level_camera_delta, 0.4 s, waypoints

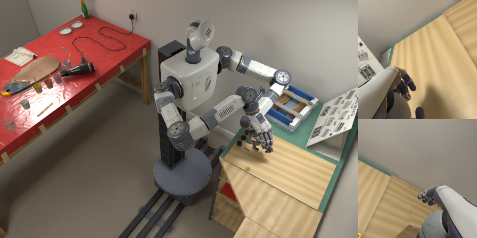R 369 1074 869, 0 100 0, 68 0 -73, 96, tips 15 -12 123, 21 106 124, 4 106 125, -13 107 122, -28 104 102. L 471 1392 1018, 1 100 0, -96 1 29, 20, tips 16 -22 106, 17 -72 108, 6 -44 74, -10 -40 66, -22 -40 59. Base. Camera 2296, 1 74 67, 100 -1 0

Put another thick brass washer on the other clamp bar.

R500500500500500500500 L422523422500507500500t499500501i500500500m500500500r500500500l500500499 B500500500
